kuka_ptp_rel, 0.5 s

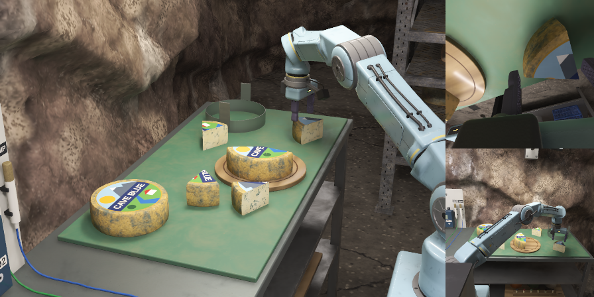R joints 45 61 -12 45 -15 90 -65, 518 -521 93, 0 1 -100, -27 -96 -1, 72. Torso joints 516. Camera 100 1099 733, 33 -85 -40, -93 -36 -1

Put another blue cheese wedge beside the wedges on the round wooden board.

PTP_REL {A1 0.47, A2 1.89, A3 0.48, A4 1.88, A5 1.88, A6 -4.82, A7 2.04}
